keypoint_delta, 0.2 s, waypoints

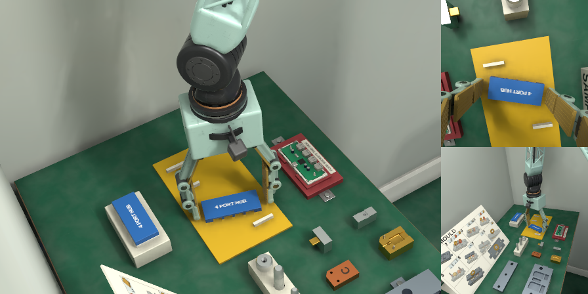R -62 966 770, 1 100 -1, -98 1 -21, 122. Camera 996, -6 73 68, 100 8 0

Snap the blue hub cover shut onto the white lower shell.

R500501500500500501500500501
